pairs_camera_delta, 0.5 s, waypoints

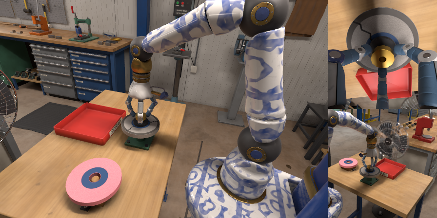R -89 27 675, -8 85 52, -82 24 -52, 45, tips 0 -30 145, 26 16 146, -27 16 146. Base. Camera 503, 8 -85 -52

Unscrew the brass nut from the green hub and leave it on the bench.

position x=+0 y=+0 z=+0 rotation rx=-5.8 ry=+57.2 rz=+34.7 grip=+6 thumb thumb_x=+0 thumb_y=-3 thumb_z=+1 index index_x=+3 index_y=+1 index_z=+1 middle middle_x=-2 middle_y=+2 middle_z=+1 | base forward=+1 left=+0 turn_left=+0.0
